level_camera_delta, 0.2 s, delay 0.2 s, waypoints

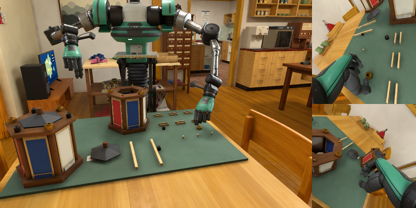R -359 192 935, 0 100 0, 36 0 -93, 16, tips 15 31 124, 24 62 125, 6 62 125, -10 40 66, -21 39 60. L 213 428 901, 0 100 -1, 55 1 83, 24, tips 17 -20 107, 17 -74 108, 6 -43 74, -10 -40 66, -21 -39 60. Base. Camera 468, 0 34 94, 100 0 0

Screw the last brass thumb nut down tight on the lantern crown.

R501500501500499499501t500500500i500500500m500500500r500499500l500500499 L501506501500497500499t500500500i500500500m500500500r500499499l500500500 B500500500
